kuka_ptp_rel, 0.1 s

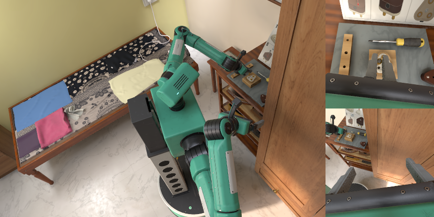R joints 12 106 63 134 -50 79 26, 284 -246 549, 68 39 -62, 60 -78 17, 110. L joints 94 68 -110 125 -144 63 83, 592 338 122, 70 9 -71, 13 -99 0, 11. Torso joints 557. Base. Camera 25 -734 1391, -4 62 -78, 95 -23 -23

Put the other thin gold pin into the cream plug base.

R: PTP_REL {A1 0.03, A2 -0.06, A3 0.01, A4 0.00, A5 0.01, A6 0.05, A7 -0.01}
L: PTP_REL {A1 -0.10, A2 -0.18, A3 -0.09, A4 0.08, A5 -0.25, A6 0.13, A7 0.32}
L: GRIP(0.4)
